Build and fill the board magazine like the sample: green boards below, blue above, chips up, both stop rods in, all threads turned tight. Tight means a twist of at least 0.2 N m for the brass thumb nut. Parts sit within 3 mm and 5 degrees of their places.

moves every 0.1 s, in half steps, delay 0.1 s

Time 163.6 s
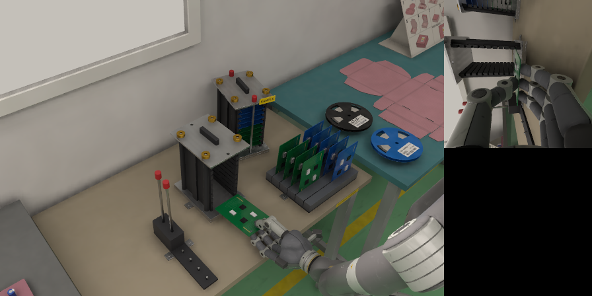C542 R533754449437520575513598485000t500490675i530509677m500509677r470509677e587652355

R493500508
R493500508
R493500508
R493500508
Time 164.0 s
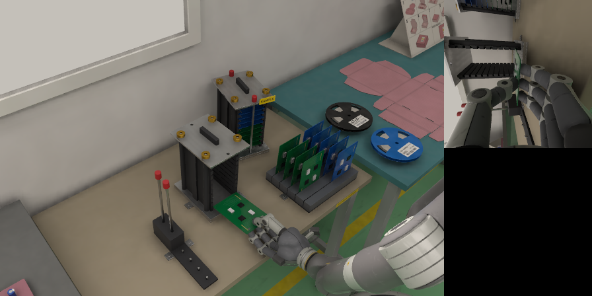C542 R532754451437520575513598485000t500490675i530509677m500509677r470509677e586652356

R497498505
hold
hold
R500500500
R499502502
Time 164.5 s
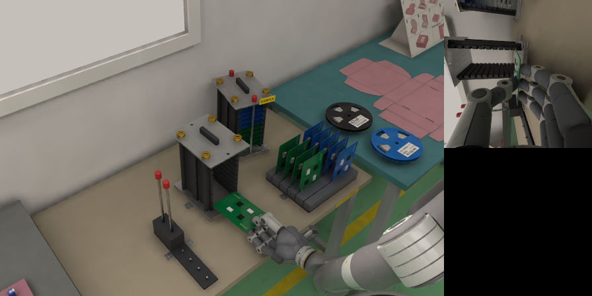C542 R531754451437520575513598485000t500490675i530509677m500509677r470509677e586652357

R495506509494500494500
R487510518486500487500
R475512532481500484500
R464512542481500484500
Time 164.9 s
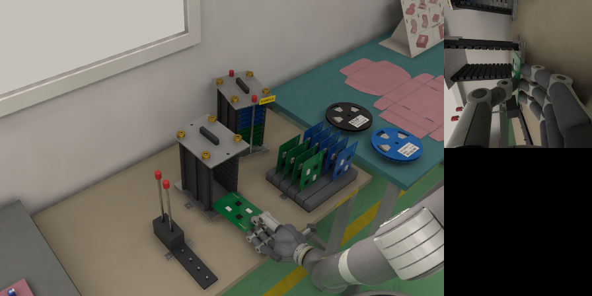C542 R530755453438526574518596481000t500490675i530509677m500509677r470509677e584649360

R456508551485500489500t500518491
R454504554491500492500
R460500548492500493500
R469498537491500492500
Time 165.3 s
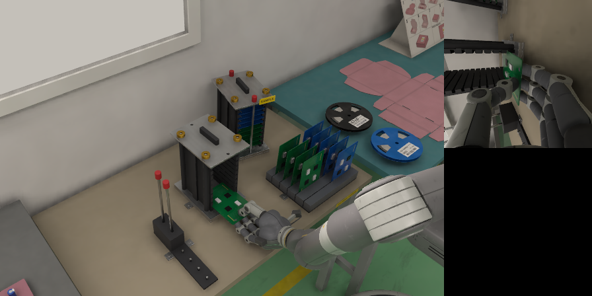C542 R521758464441539571526592471000t500490675i530510678m500510677r470509677e576643373

R480498526
R489500515t500514494i500490495m500491496r500491496
R496500507t500505499i500496499m500497499r500497499
Rt500499500i500501500m500501500r500501500
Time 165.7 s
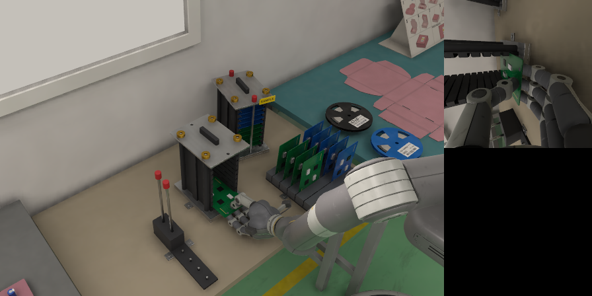C542 R516758470442543569528590467000t500490675i530510678m500510678r470510678e573640380

Rt500498500i500502500m500502500r500502500
Rt500496499i500503499m500503499r500502499
Rt500495500i500503499m500503499r500503499
Rt500493501i500504500m500504500r500505500
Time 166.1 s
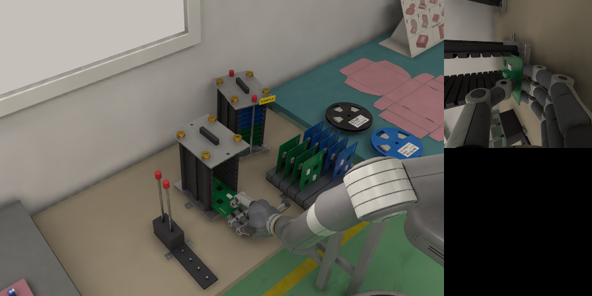C542 R516758470442543569529590467001t500488675i530513678m500513678r470513678e573640380

hold
hold
hold
hold
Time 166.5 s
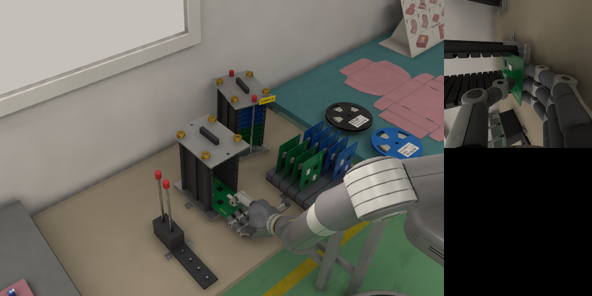C542 R516758470442544569529590467011t500482676i530517678m500516678r470517678e573640380

R509500489t500499500
R517500480
R521496475
R520494477
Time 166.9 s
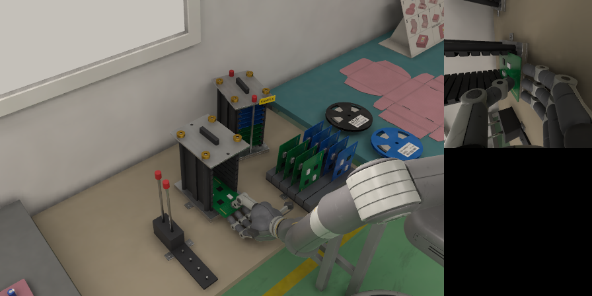C542 R518758467442544569529590467012t500481676i530517678m500517678r470517678e574639379

R508488486
R497484501
R487488514
R482494522
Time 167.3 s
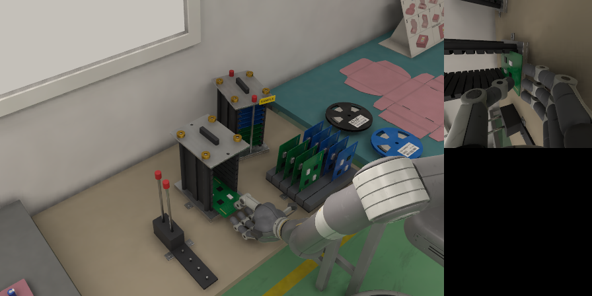C542 R519755465442544569529590467012t500481676i530517678m500517678r470517678e576636377

R476498530e490506517
R471498534e488508521
R471498534e487508522
R477500531
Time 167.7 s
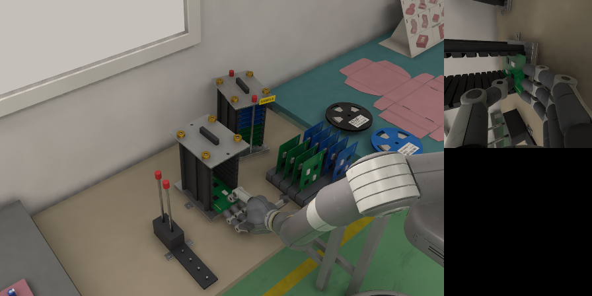C542 R513754472443543569529590467012t500481676i530517678m500517678r470517678e574637381

R482500522
R486500515
R490500508
R497498505
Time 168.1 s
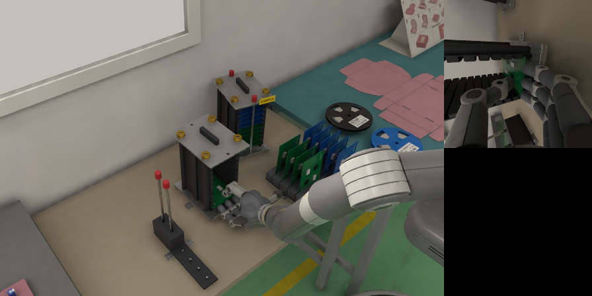C542 R510754476442544569529590467012t500481676i530517678m500517678r470517678e572638385

hold
hold
hold
R512498488
R524496475499502502500
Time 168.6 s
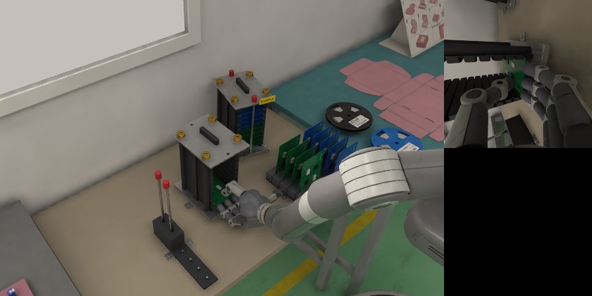C542 R510754477442544569529590467012t500481676i530517678m500517678r470517678e571638385

R538488462496508507500
R550478462491518511500
R554466478482536522500t500503499i500498500m500499500r500499500
R555458497476552533500t500499500i500500501m500501500r500501500
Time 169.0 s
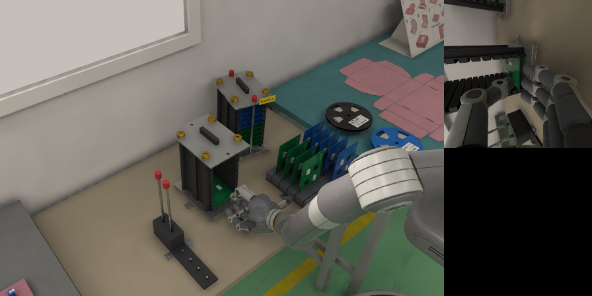C542 R518752470445543571522590462012t500481676i530517678m500517678r470517678e575633380

R553454508473560538500t500503500i500499500m500499500r500499500
R553452512471564538500t500500501
R552454514470564536500
R551456516470564536500t500499500
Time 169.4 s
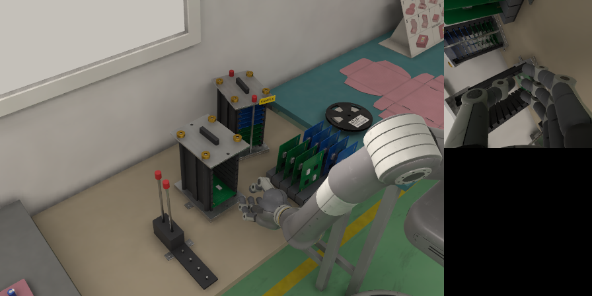C542 R530742470466547581478580445010t500483676i530516678m500516678r470517678e579618386

R550458518468564535500
R551458520466562534500
R552458526466562534500
R551462528467564532500
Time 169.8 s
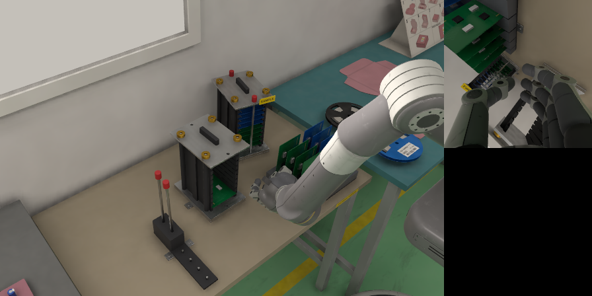C542 R542733474490560579434555449010t500482676i530516678m500516678r470516678e586601401

R548464528466564531500
R549466531464564530500
R552468535464564530500
R552468535465566528500
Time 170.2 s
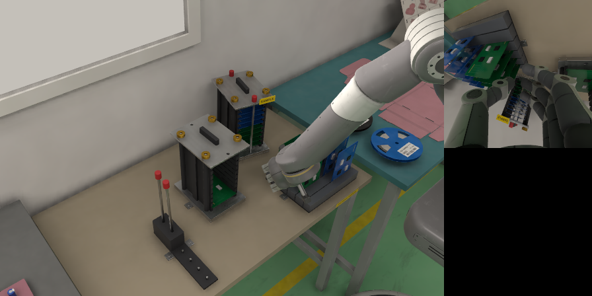C542 R554725479507578562406526478010t500482676i530516678m500516678r470516678e598587418

R551470536465566528500
R550474538465566528500
R550476541466566526500
R551478544469566526500
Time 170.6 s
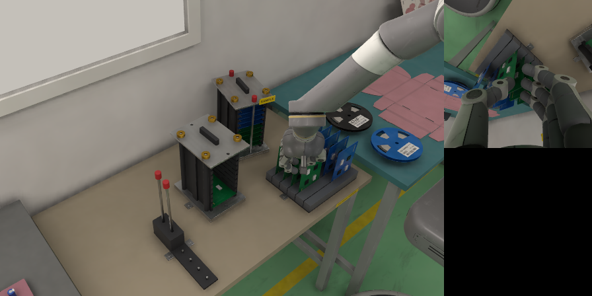C542 R565719486512593535403504523010t500482676i530516678m500516678r470516678e613579433

R551480544469568526500
R548484540470564524500
R536498533477548516500
R523510520485530510500
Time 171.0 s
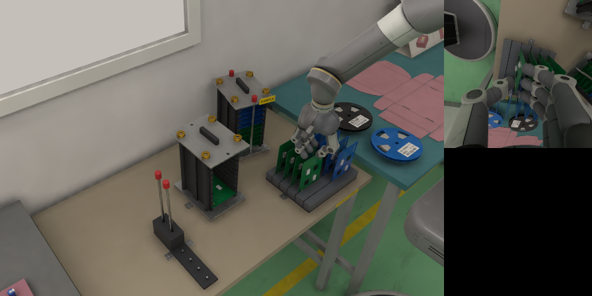C542 R576715494504600508426498567010t500482676i530516678m500516678r470516678e625575444

R508516510493514505500
R502516504
hold
hold
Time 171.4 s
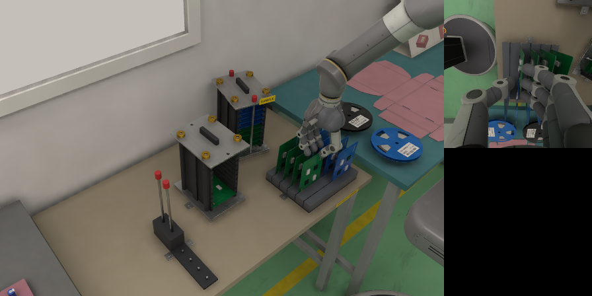C542 R579718496500600500436500577010t500482676i530516678m500516678r470516678e626577448

hold
R494512506
R486524513
R488528509
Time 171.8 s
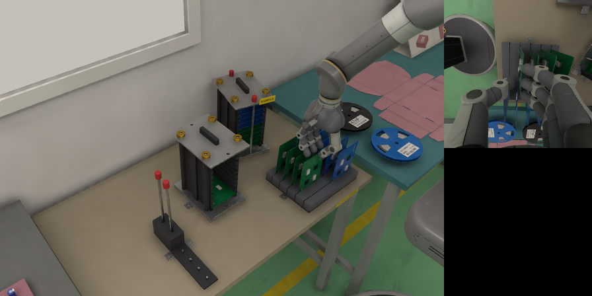C542 R578720497500600500436500577010t500482676i530516678m500516678r470516678e625577449

R496526502
R503520499
R502516501
R499510502
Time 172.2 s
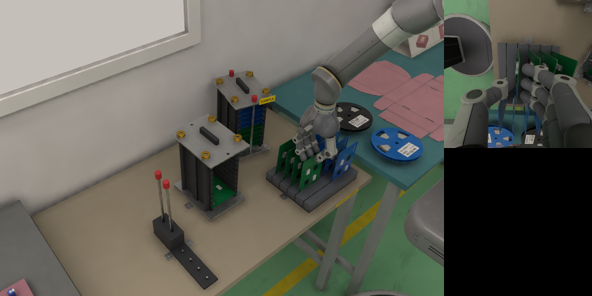C542 R577725498500600500436500577010t500482676i530515678m500516678r470516678e621580453

R500510500t500504500i500497500m500497500r500498500
Rt500505500i500496501m500497501r500497501
Rm500497501
Rt500505500i500496500m500496500r500497501
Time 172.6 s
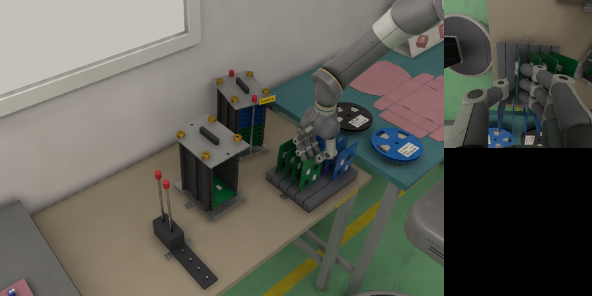C542 R577726498499600501436499577004t500484676i530512678m500512678r470512677e621580453

Rt500505500i500496500m500495500r500496500
Rt500502500i500499500m500499500r500499500
R500506500t500509496i500496498m500497498r500497498
Rt500517491i500492496m500493496r500493497
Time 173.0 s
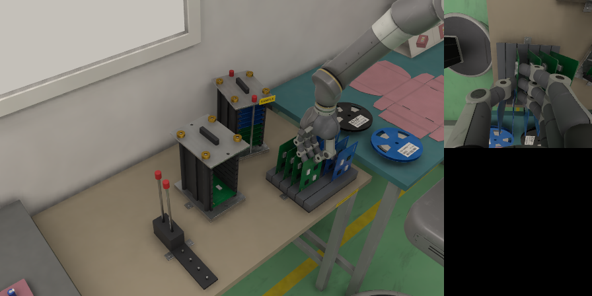C542 R577726498499600501436499577000t500487676i530509678m500509678r470509678e621580453

R500506500t500521488i500489495m500490495r500491496
Rt500520489
Rt500520489i500489495m500490496r500491496
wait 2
R500492500
R499478497
R498460492502496497500
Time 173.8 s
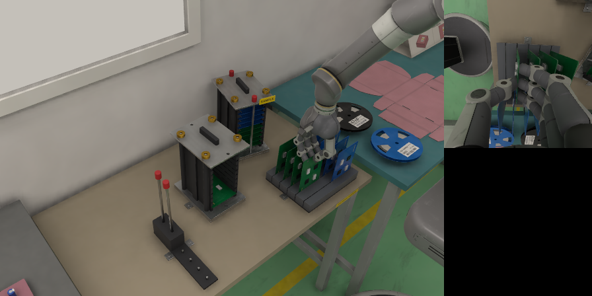C542 R577725498500600501436499577000t500489675i530508677m500508677r470508677e621580453

R495448476504488493500
R486456445510472483500
R478470418516456472500
R472480405520446465500
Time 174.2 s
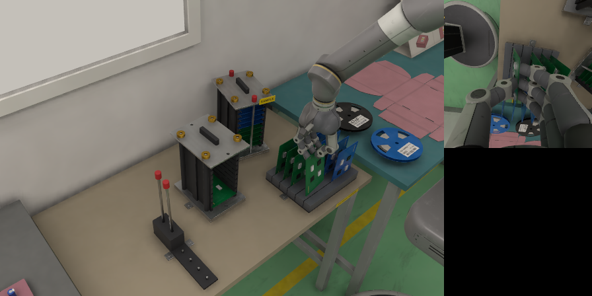C542 R575716490508599507425501566000t500489675i530508677m500508677r470508677e624576444

R471486402523444465500
R472496409526442464500
R471502416527442465500
R468510424529442466500
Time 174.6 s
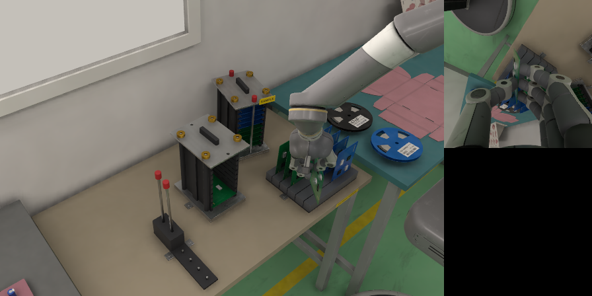C542 R569713470525591532406515530000t500489675i530508677m500508677r470508677e617576431

R469516431530442469500
R471522439530442469500
R472526444531442467500
R470532452533442468500e439556414
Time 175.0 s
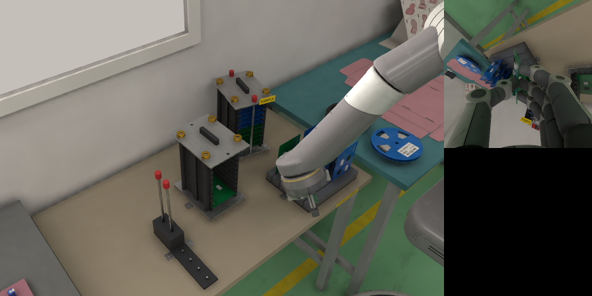C542 R562716456524574563407536493000t500489675i530508677m500508677r470508677e604583417

R470536460534444469500
R472540465534444469500
R471544471534444469500
R472546477534444469500
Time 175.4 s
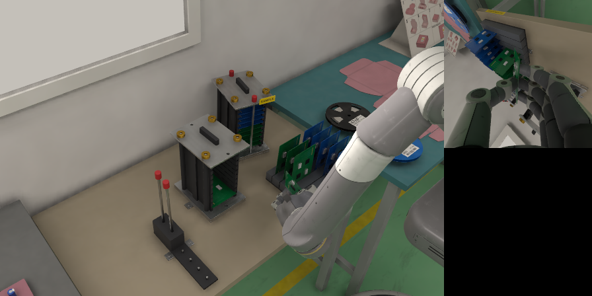C542 R555724448507551586428562469000t500489675i530508677m500508677r470508677e591597398

R473550479534444469500
R473554487534444469500
R472556493535446467500
R470558499538446467500
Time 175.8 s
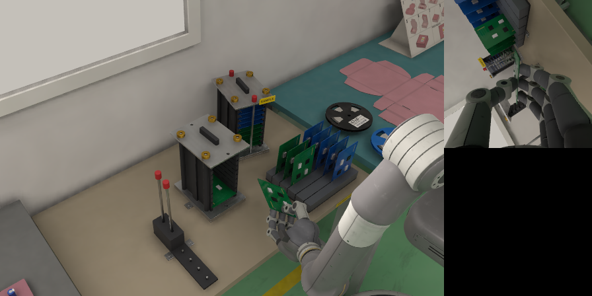C542 R548735444477528593461585465000t500489675i530508677m500508677r470508677e585616378

R471560502538446467500
R472560504535448467500
R471556506533452468500
R474542513525464477500
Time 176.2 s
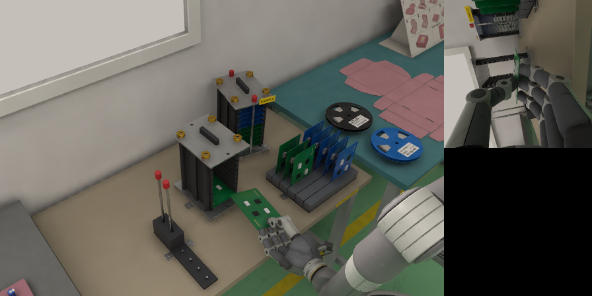C542 R540748444447513584496598482000t500489675i530508677m500508677r470508677e584641361

R477526519514478487500
R483514520506490494500
R491506516
R495500509
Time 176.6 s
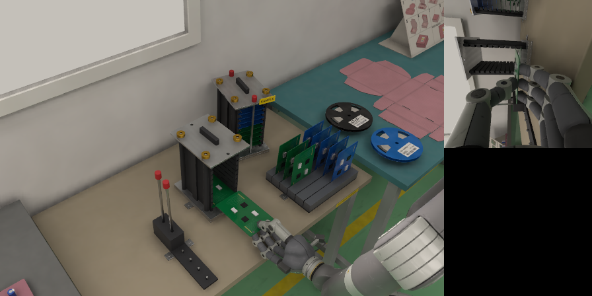C542 R535753447436510576506600493000t500489675i530508677m500508677r470508677e585654357

R500498504
hold
hold
R498500503
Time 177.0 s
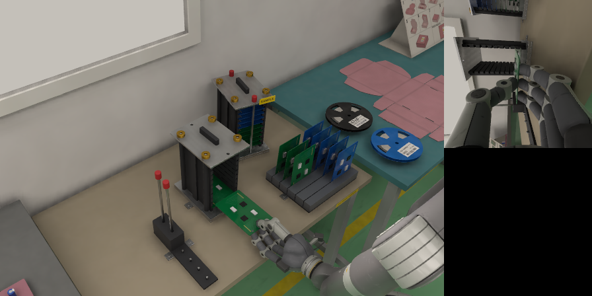C542 R534753447436510576506600492000t500489675i530508677m500508677r470508677e584655358

R496500507499500497500
R494500510
R494498510
R493500508
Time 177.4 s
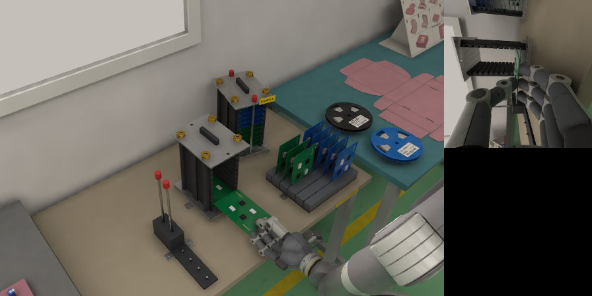C542 R533753449436511576508599492000t500489675i530508677m500508677r470508677e584654359

R493500508
R492500509
R495500509
R497500505
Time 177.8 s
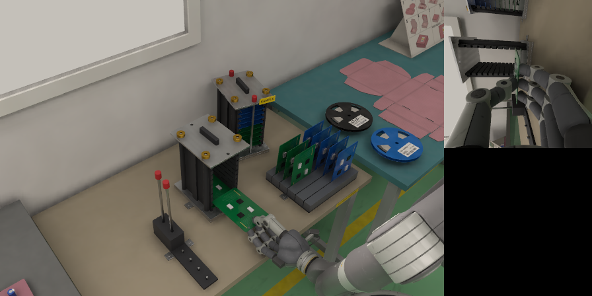C542 R532753451436511576508599492000t500489675i530508677m500508677r470508677e583654360

hold
hold
hold
R493498508
R484498519t500519490i500488495m500489495
